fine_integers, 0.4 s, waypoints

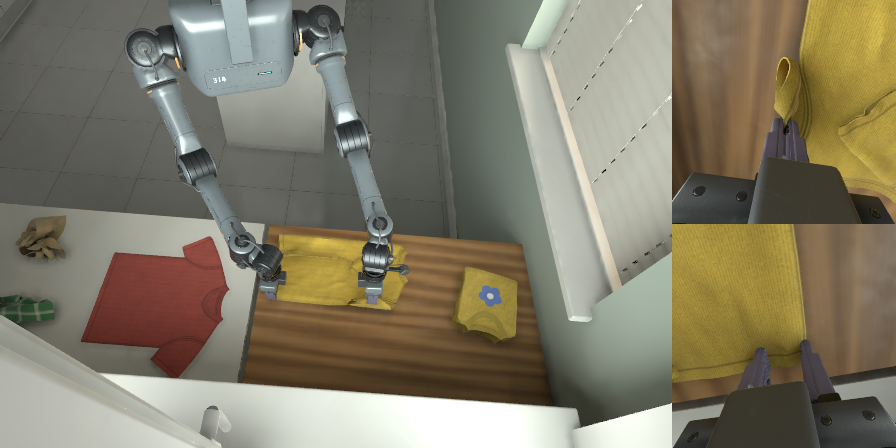R 593 -47 795, 0 0 -100, 93 -36 0, 36. L 721 239 842, 20 1 -98, -92 34 -19, 5. Base. Camera 1176 -71 2093, -50 19 -84, 27 96 5
59280,-4704,79469,-25887,-17783,31,3624,72065,23905,84245,-16990,24300,-1685,462,0,0,0

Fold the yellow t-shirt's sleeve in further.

58629,-4502,79157,-25887,-17786,30,2626,72039,23927,84248,-16992,24299,-1688,615,-2,-2,4
